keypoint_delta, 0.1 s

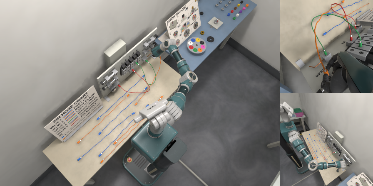R 195 1517 1025, -17 69 70, -60 49 -63, 2, tips 17 34 107, 19 57 108, 6 45 63, -10 43 56, -22 42 51. Base. Camera 1702, 4 92 39, 100 -4 0

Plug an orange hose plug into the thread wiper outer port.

R497500502498502497504498503t501507497i501493496m500500501r500500500l500500500 B500500500
